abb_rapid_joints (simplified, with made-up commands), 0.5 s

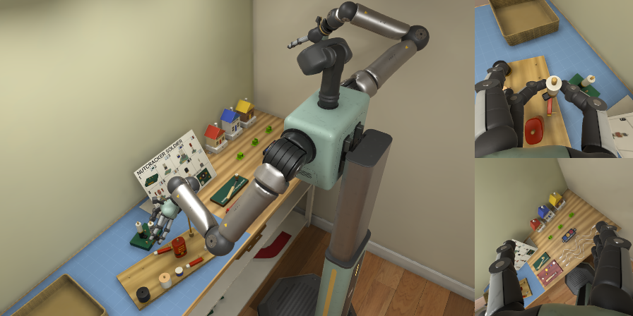R joints 48 124 -11 129 -71 20 -101, 401 -481 629, 63 -11 -77, -58 -73 -36, 126, tips 0 -75 145, 23 74 147, 0 74 147, -23 74 147. L joints 17 39 -18 101 -83 -96 -114, 540 455 198, 40 65 -65, 85 -53 0, 15, tips 0 17 144, 23 -78 145, 0 -16 146, -23 -78 145. Torso joints 935. Base. Camera -372 1019 1366, 48 -60 -64, -80 -60 -4
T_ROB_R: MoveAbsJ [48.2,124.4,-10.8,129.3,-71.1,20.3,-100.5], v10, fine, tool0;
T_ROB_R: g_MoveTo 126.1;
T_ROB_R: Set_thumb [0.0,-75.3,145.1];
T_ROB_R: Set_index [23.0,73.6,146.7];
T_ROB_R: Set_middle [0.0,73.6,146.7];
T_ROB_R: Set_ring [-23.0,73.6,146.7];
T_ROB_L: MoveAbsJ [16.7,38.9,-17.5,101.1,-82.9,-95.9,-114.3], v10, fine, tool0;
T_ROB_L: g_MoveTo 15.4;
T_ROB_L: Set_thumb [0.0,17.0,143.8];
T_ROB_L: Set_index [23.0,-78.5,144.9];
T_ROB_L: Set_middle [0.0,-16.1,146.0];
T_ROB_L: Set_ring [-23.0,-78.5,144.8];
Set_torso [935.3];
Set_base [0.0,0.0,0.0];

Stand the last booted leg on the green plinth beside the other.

T_ROB_R: MoveAbsJ [48.1,124.4,-10.8,129.3,-71.1,20.2,-100.5], v10, fine, tool0;
T_ROB_L: MoveAbsJ [31.9,32.6,-29.9,84.6,-64.4,-98.6,-124.4], v200, fine, tool0;
T_ROB_L: g_MoveTo 0.6;
T_ROB_L: Set_thumb [0.0,-11.0,128.4];
T_ROB_L: Set_index [23.0,-78.7,144.9];
T_ROB_L: Set_middle [0.0,28.0,117.0];
T_ROB_L: Set_ring [-23.0,-78.7,144.9];
Set_base [0.0,-0.1,0.0];
